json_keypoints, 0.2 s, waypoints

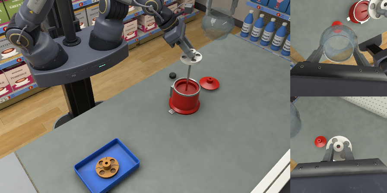R 525 274 1068, 45 46 -77, 71 -70 0, 26. L 469 452 1153, 0 0 -100, -44 -90 0, 84. Base. Camera 1087 -282 1590, -61 39 -70, 54 84 0
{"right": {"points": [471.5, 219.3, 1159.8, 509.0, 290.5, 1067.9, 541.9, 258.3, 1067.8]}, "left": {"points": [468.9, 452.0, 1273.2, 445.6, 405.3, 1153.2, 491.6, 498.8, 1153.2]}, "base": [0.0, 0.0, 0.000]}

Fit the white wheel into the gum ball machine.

{"right": {"points": [472.2, 219.8, 1147.1, 513.9, 286.8, 1055.1, 538.3, 262.8, 1055.1]}, "left": {"points": [468.8, 452.3, 1273.4, 446.4, 407.2, 1153.5, 490.6, 497.3, 1153.3]}, "base": [0.0, -0.2, 0.000]}
